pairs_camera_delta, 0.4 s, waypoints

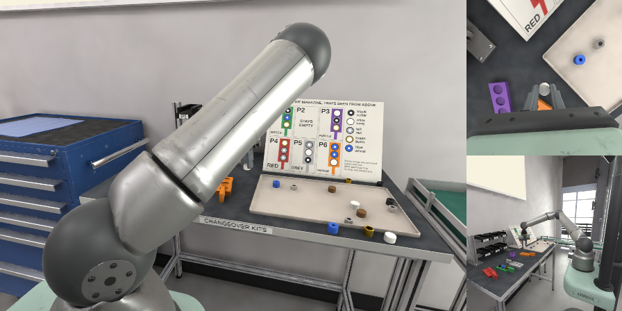R 47 27 839, 13 89 44, 60 28 -75, 22. Base. Camera 385, 1 -94 -35

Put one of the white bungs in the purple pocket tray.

position x=-60 y=-15 z=+69 rotation rx=+0.2 ry=-0.4 rz=-0.2 grip=-22 | base forward=+0 left=+0 turn_left=+0.0
